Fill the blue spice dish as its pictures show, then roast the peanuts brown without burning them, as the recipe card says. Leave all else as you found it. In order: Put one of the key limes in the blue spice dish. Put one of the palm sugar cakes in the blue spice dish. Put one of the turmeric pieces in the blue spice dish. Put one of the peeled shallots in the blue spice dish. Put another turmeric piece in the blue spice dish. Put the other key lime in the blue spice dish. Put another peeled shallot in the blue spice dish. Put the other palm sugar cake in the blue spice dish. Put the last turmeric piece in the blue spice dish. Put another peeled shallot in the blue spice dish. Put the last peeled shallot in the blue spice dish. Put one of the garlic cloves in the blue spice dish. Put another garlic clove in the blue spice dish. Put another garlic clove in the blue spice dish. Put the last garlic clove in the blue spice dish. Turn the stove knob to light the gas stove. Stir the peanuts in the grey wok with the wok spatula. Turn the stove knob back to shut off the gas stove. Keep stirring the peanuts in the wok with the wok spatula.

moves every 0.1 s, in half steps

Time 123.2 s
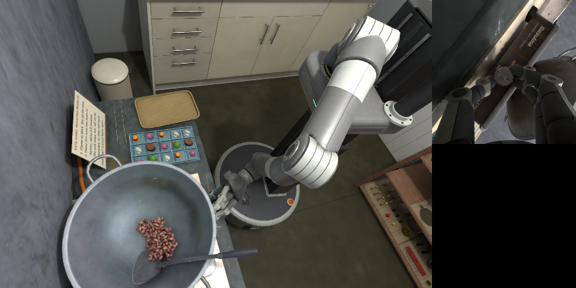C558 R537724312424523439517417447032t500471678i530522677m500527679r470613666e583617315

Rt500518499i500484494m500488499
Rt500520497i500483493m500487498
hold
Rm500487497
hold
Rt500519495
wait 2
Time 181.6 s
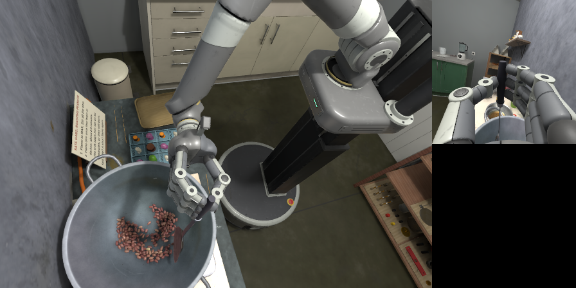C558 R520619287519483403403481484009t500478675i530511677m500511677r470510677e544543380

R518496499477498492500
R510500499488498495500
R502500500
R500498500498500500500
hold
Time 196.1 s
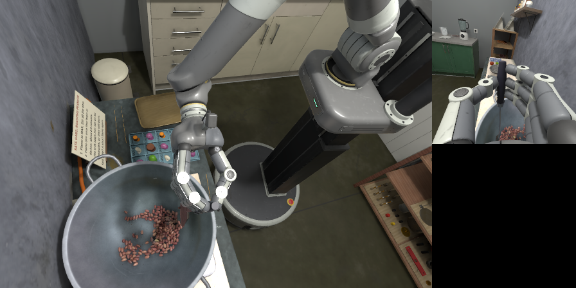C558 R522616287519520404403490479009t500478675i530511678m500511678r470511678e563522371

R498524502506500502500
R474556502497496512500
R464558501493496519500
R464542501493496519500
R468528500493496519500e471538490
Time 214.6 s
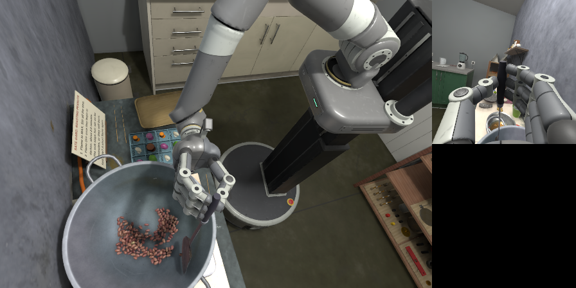C558 R523618287519474405403483485009t500478675i530511678m500511678r470510677e542548381

R474552496505508514500e490530477
R468550496505506518500
R466534498507506520500
R468522500507504520500
R468516500507504520500
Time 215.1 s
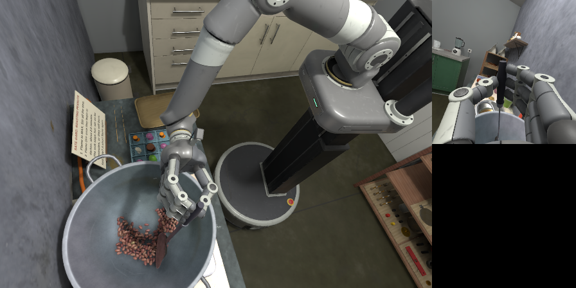C558 R514630286518482403406468488009t500478675i530511678m500511678r470510677e540554377

R466512498507504518500
R466502498509504517500
R470484500509504517500
R472468502511502515500
R472472502511502515500
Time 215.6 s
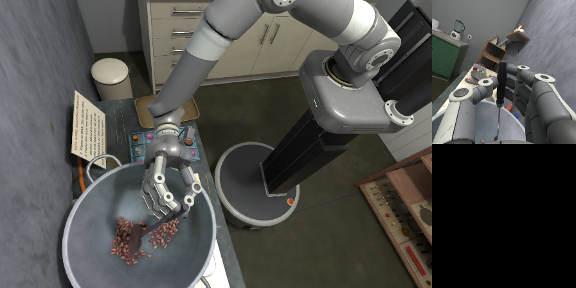C558 R505628286517493402412455487009t500478675i530511678m500511678r470510677e542550374

R468488500511502517500e517478481
R466506502513502517500
R470518502511500513500
R498524502506500502500
R524526500503502490500
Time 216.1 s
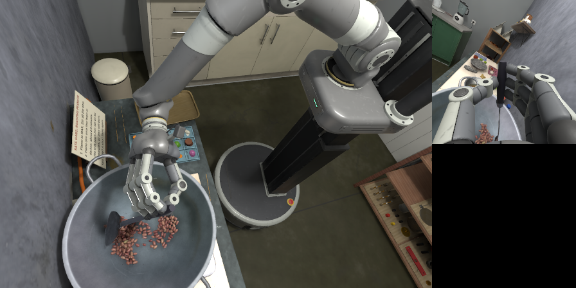C558 R499631287517505402417447483009t500478675i530511678m500511678r470510677e544548370

R538516499501502484500
R540502499499500482500
R536494501499500482500
R534492502501500482500
R536488501501498482500
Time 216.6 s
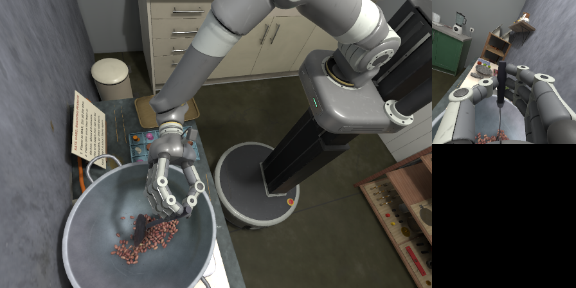C558 R509632287516502401409462484009t500478675i530511678m500511678r470511677e545545371

R536482499501498482500
R528464500505498484500e522462500
R524448500509500485500e536444497
R524452500513500487500e542440497
R526464500517500487500
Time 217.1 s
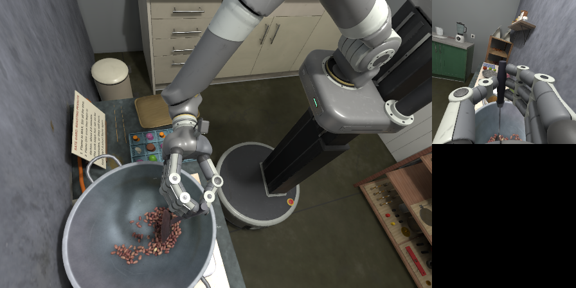C558 R517622287517506402404477482009t500478675i530511678m500511678r470510677e553533372

R526468498517500487500
R524468500517502487500
R524474500517502487500
R520488501515502489500
R498524500506498502500
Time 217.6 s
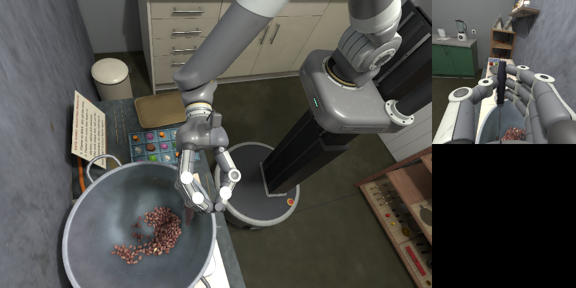C558 R523616287517520403402492481009t500478675i530511678m500511678r470511678e564521371

R474556502497496514500
R462560503493496519500
R464544503493496519500
R468528502493496521500e473540490
R466522502493498521500e477534490
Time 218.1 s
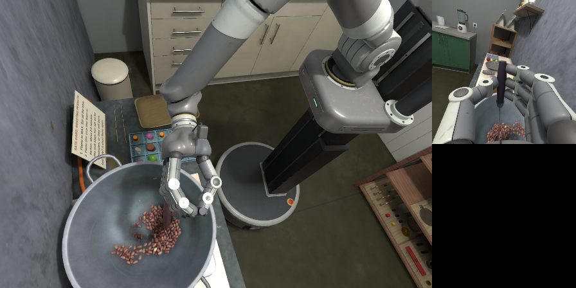C558 R515628287518518403406476478009t500478675i530511678m500511678r470510677e554533369

R462520501493498519500
R464512501491498519500
R472488502487500515500
R480470499481500511500
R482478497475500512500
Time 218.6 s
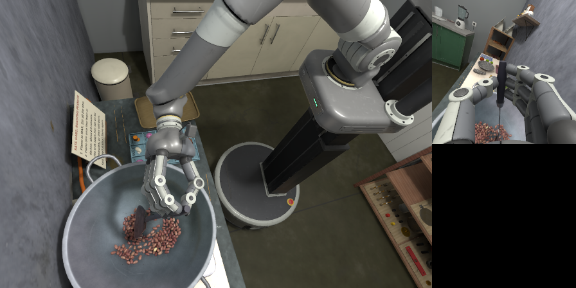C558 R506628287517509402411459481009t500478675i530511678m500511678r470510677e548540371

R480496495473500512500
R477502494471502510500
R477504492471502510500
R479508489473502512500
R481514487477502510500
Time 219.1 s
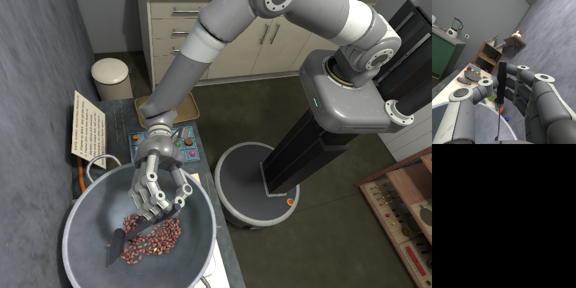C558 R500628285517485403416447494009t500478675i530511678m500511678r470510677e539556376

R487512491486502505500
R496504498494502502500
R502498502
hold
hold
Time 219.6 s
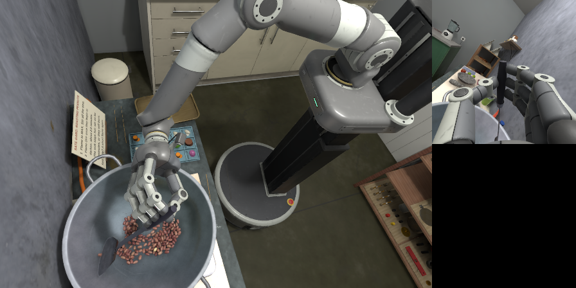C558 R499629284516479404417444498009t500478675i530511678m500511678r470510677e537562376

hold
hold
R517514507504496494500
R533526512507492485500
R539518511507492481500e504492496
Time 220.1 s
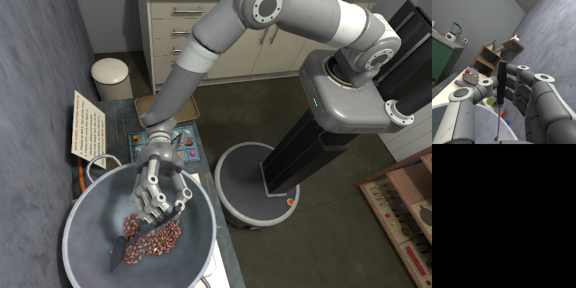C558 R502632285518481404414449494009t500478675i530511678m500511678r470510677e537562377

R539502509507494481500
R539492507509496483500
R536484505509496483500
R534474506509496483500
R532462504509496483500
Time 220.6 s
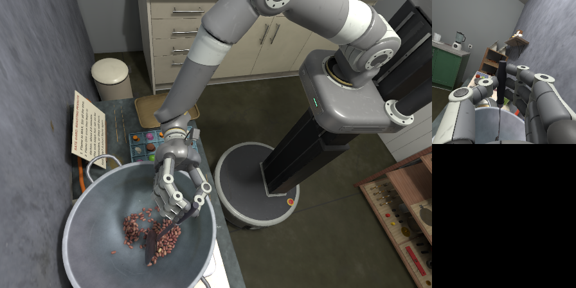C558 R513630287518485403407466488009t500478675i530511678m500511678r470510677e540553377

R532452502509496483500
R530450502511496483500
R530454502513498483500
R532462502513498483500
R532474500511498483500e534456494
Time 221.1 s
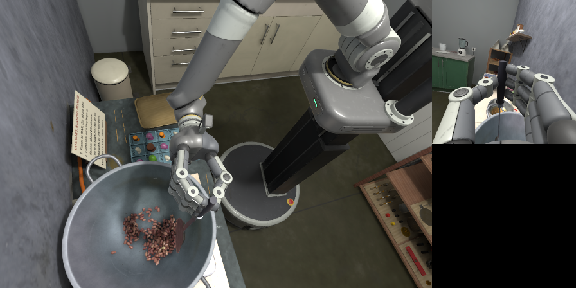C558 R521618287519493402403484483009t500478675i530511678m500511678r470510677e549535378

R524490500509498487500
R502522498506498500500
R478548500503500512500
R466550500499500516500
R466538500499500518500
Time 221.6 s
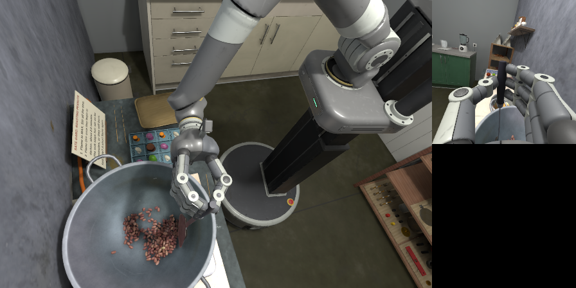C558 R520624287519498402403483481009t500478675i530511678m500511678r470510677e549538375

R470528500499500520500
R470524500499500520500
R466520500499500518500
R464514501501502518500
R468502500503502518500
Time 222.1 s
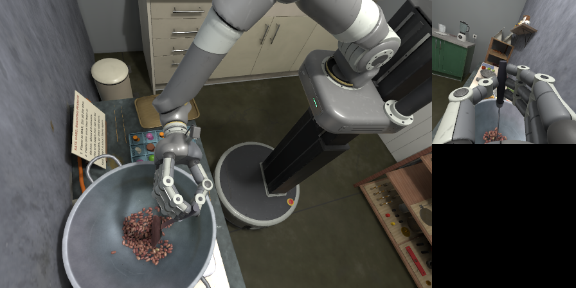C558 R511630287520501402408466481009t500478675i530511678m500511678r470510677e545545374

R472490500505502516500e509490487
R476478502511500513500e521472484
R480474503517500513500e529460484
R478478506519500513500
R476488506521498513500
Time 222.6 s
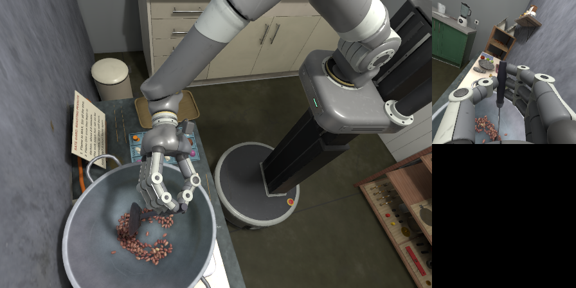C558 R504626288519515403413457476009t500478675i530511678m500511678r470510677e550538370

R475504508521498513500
R480516507519498511500
R504522502508502499500
R526524496497504488500
R536516495493504484500
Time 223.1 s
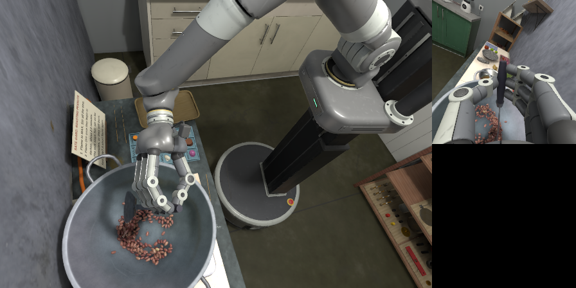C558 R503631289519525405414458472009t500478675i530511678m500511678r470510677e552537367

R536504495493504482500
R536494495493504482500
R536488495493502482500
R530480498491502485500
R526472498489502487500
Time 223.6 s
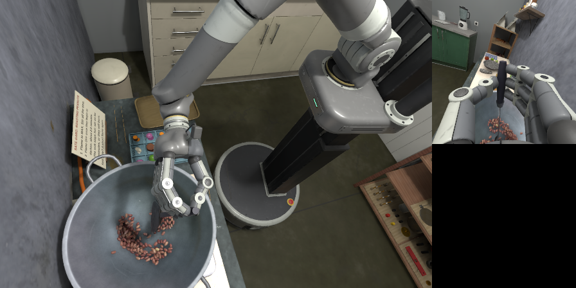C558 R513629287519515403407471478009t500478675i530511678m500511678r470510677e552536370

R522466500483500489500e495498514
R518464501477500490500
R516474501475500490500
R516484501473498490500
R518488501473498490500
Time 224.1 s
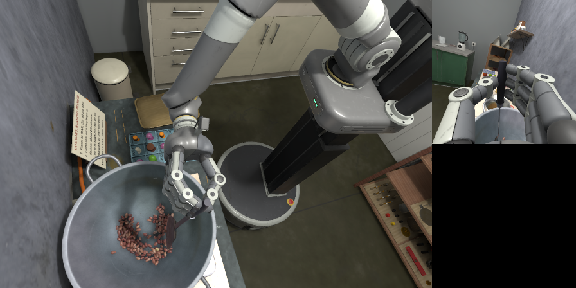C558 R518621287519493402404477483009t500478675i530511678m500511678r470510677e548539376

R518490501473498490500
R516494499475498492500
R514500499477498492500
R508502499486500495500
hold
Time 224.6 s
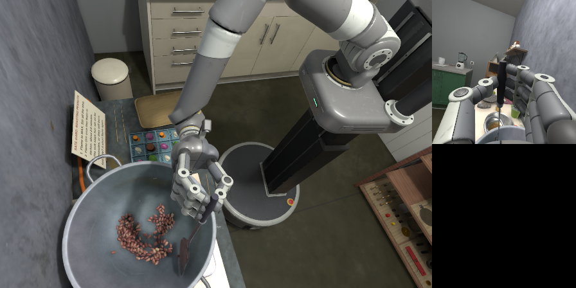C558 R522619287519472406403482486009t500478675i530511678m500511678r470510677e541550381

R502500500
hold
hold
hold
hold
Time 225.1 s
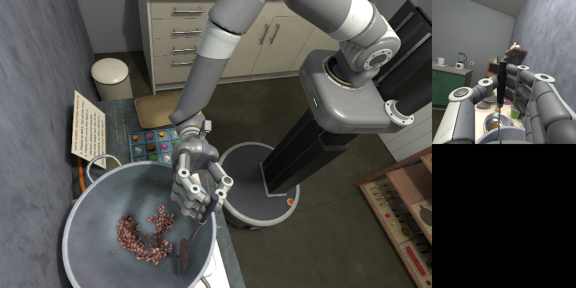C558 R522619287519472406403481486009t500478675i530511678m500511678r470510677e541550381

hold
R486526503502500506500
R472550504505500514500e489536481
R468548502505500518500
R468532498507502520500
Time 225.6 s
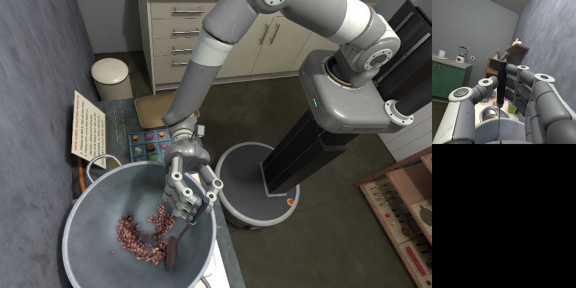C558 R517628287521476405405474485009t500478675i530511678m500511678r470510677e539555378

R468520498507504520500
R468514498507506518500
R466508498509504517500
R468496498509504517500
R472480500509504515500
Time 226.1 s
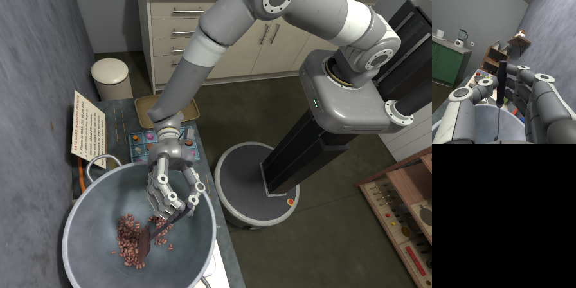C558 R508631287521487403410459486009t500478675i530511678m500511678r470510677e540555375

R474470500509502515500
R470476500511502517500
R468490500513502517500
R468506502513502517500
R474518502511500513500
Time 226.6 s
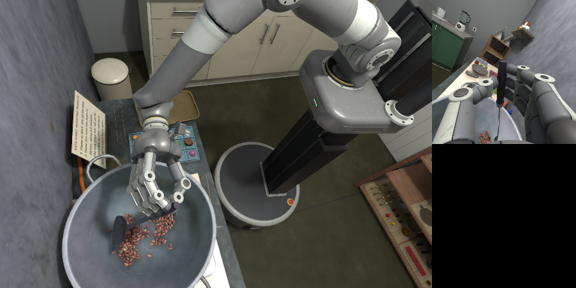C558 R499628287520501402417447482009t500478675i530511678m500511678r470510677e543549372

R500524502506500500500
R528526502503502488500e501504490
R542516501501502482500
R544500501501500480500
R540492503501498480500
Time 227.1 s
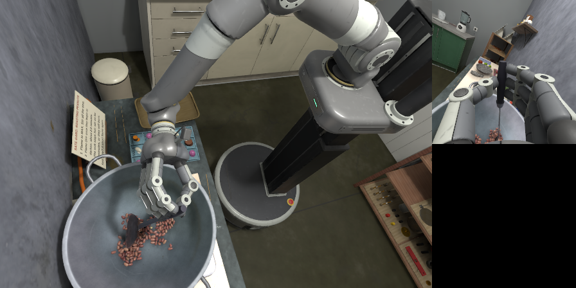C558 R506632287520502402412457481009t500478675i530511678m500511678r470510677e544548371

R538486503501500480500i500484493m500483492r500487494
R538476501503500480500
R536464499505498482500
R528456502511498485500
R522452502519500487500
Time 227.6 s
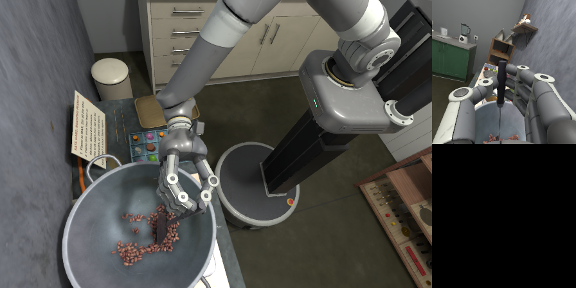C558 R515625288521504402406474479009t500478675i530511678m500511678r470510677e549538373

R524456500523500488500e559428486
R528464500525502488500
R526476500523502488500
R518490503519502491500
R496522502508498501500
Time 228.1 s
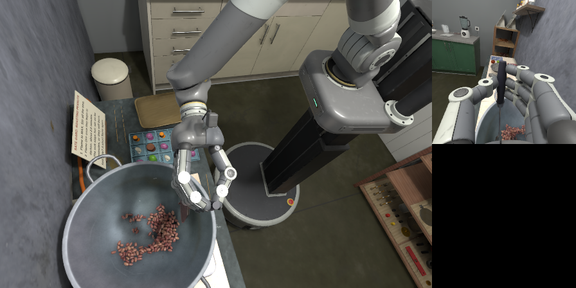C558 R522617288520522405403490477009t500478675i530511678m500511678r470511677e564522370

R476552500497496512500
R464556499491496517500
R462540501491496519500
R466526502491496521500
R466520500491496521500
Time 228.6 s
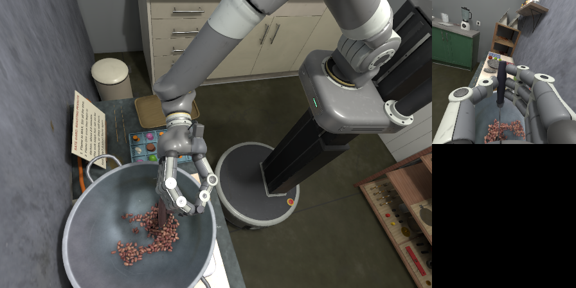C558 R513629288521519404407474474009t500478675i530511678m500511678r470510677e553534369

R466510500489498519500
R468498500487498515500
R476484500483500513500e480524507
R480478497477500512500e479526512
R480488495475500510500
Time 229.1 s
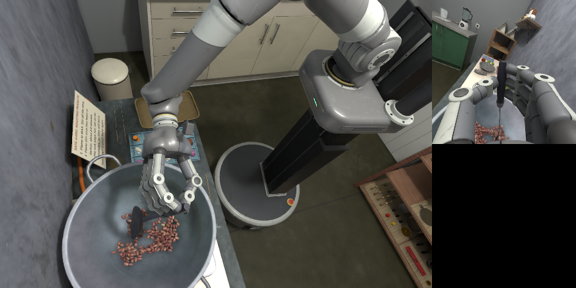C558 R506627287521508403412457478009t500478675i530511678m500511678r470510677e547542371

R477498494473500510500
R477502492471502510500
R477500490471502510500
R477504488473502510500
R481510487477504510500
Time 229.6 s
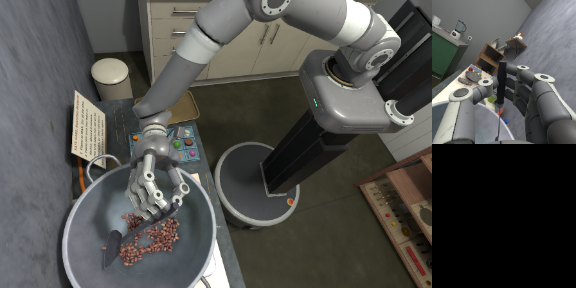C558 R499627285521484404417445491009t500478675i530511678m500511678r470510677e538558376

R489508491484502505500
R498500496
hold
hold
hold
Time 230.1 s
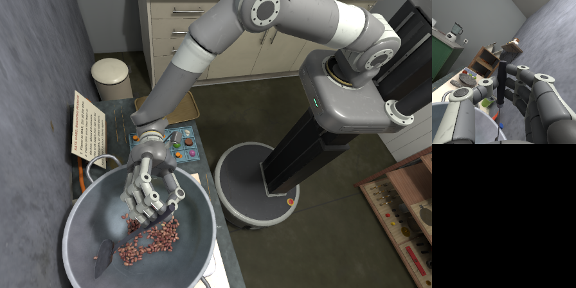C558 R498628284520478405418443496009t500478675i530511678m500511678r470510677e536564376

hold
hold
R517518507504498494500
R535532512505496486500
R541524513507496481500
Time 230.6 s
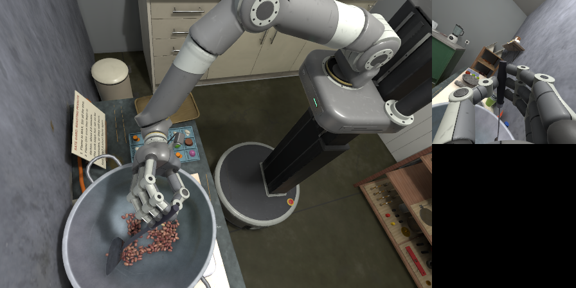C558 R501632285520479404415448493009t500478675i530511678m500511678r470510677e536564377

R539508511509494481500
R539496509509494483500e512468495
R539488507509496483500
R536478505509496481500
R534468506509496481500
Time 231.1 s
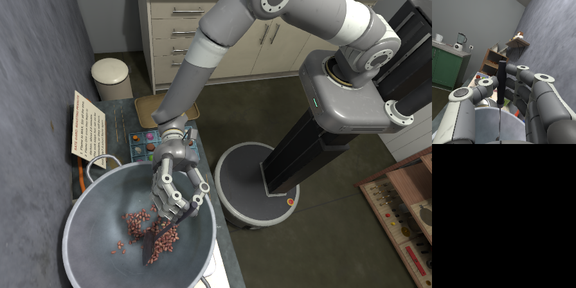C558 R512630287520483404407465486009t500478675i530511678m500511678r470511677e539555377

R532456504511496485500
R528446502511496485500
R530448502513496483500
R532460504513498483500
R530476502513498485500
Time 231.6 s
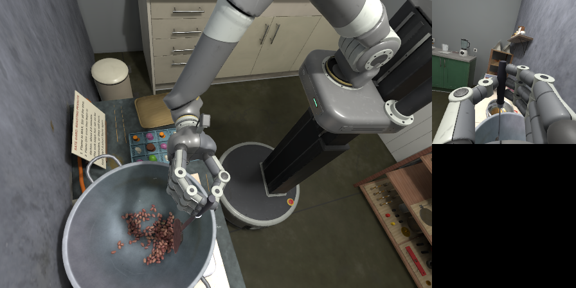C558 R521618288520491402403482481009t500478675i530511678m500511678r470510677e548537378

R526492500511498487500
R504520498506498498500e503502484
R480546499503500512500
R466550498499500518500
R466538498499500518500
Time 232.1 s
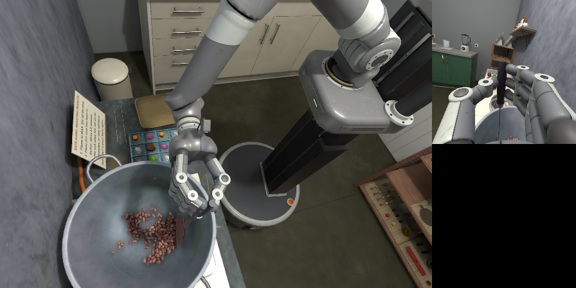C558 R520625288521497402404482480009t500478675i530511678m500511678r470510677e548540375

R468526500499500520500
R468522500499500520500
R464520499499502518500
R464512499499502518500
R470496502503502518500
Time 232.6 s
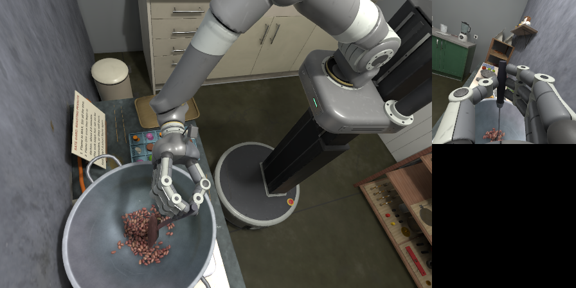C558 R510631287521500402409465480009t500478675i530511678m500511678r470510677e544547374

R474478502507500516500
R478472502513500513500
R478480504519500513500
R476484504521500515500
R472490506521500515500
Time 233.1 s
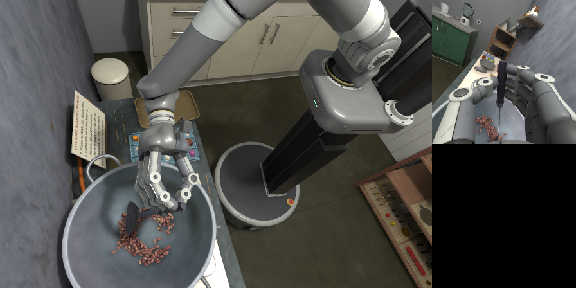C558 R503626288521516403414456474009t500478675i530511678m500511678r470510677e550539371

R475500510521498513500e518484477
R481510509519498511500
R502522502508500499500
R528530496497504488500
R538522493493506482500
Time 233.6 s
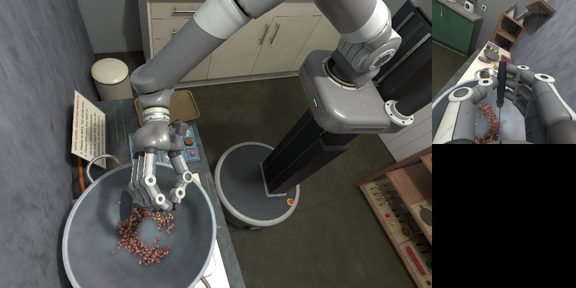C558 R502631289521526406415457469009t500478675i530511678m500511678r470510677e551538367

R538506495493504482500
R540496495493502482500
R538488497493504482500
R534480498491502483500
R530472498487502485500
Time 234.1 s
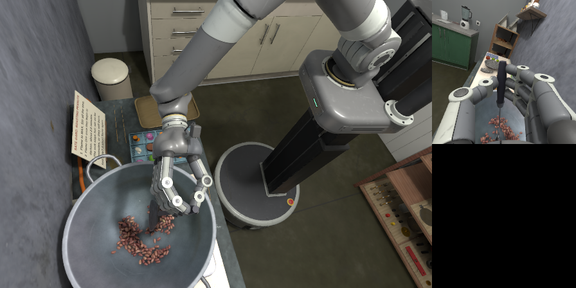C558 R512629288521515403408471476009t500478675i530511678m500511678r470510677e551536370

R522466500483500487500
R516464501479500489500
R518472501475500490500e479522522
R520482501471498488500e471534520
R518486501471498488500
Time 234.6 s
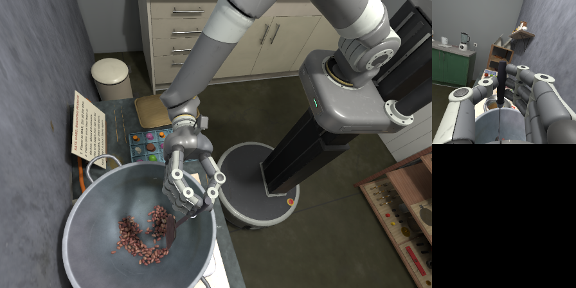C558 R518621288521493403404477481009t500478675i530511678m500511678r470510677e547540376

R516486501473498490500
R518492501473498490500
R518496499475498490500
R510500497485498493500
hold
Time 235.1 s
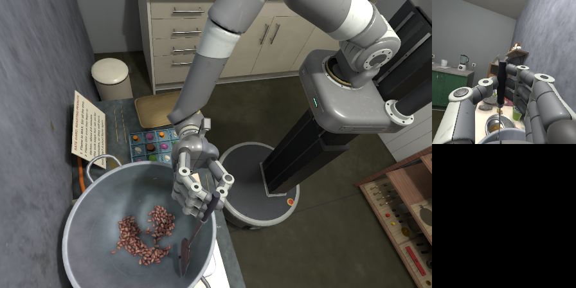C558 R522618287521470407403482484009t500478675i530511678m500511678r470510677e540550382

hold
hold
hold
hold
hold
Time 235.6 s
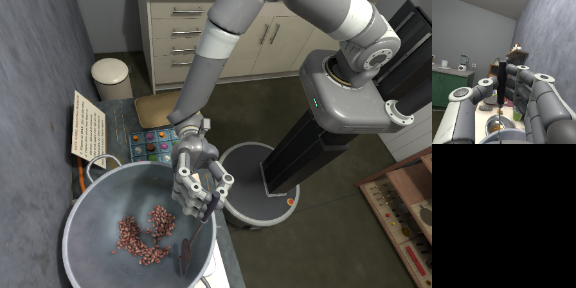C558 R522618288521470407403483484009t500478675i530511678m500511678r470510677e540550382

R488528501501502508500
R472554500503504514500
R464552499505506518500
R466534498507504520500
R470522500509504519500e504502478
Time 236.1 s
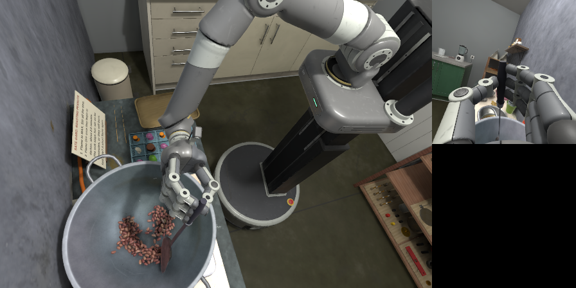C558 R515629287522476405405471486009t500478675i530511678m500511678r470510677e538557379

R468516498507506518500
R466508496507504518500
R466500498509504517500
R470482500509504517500
R474470500511502515500
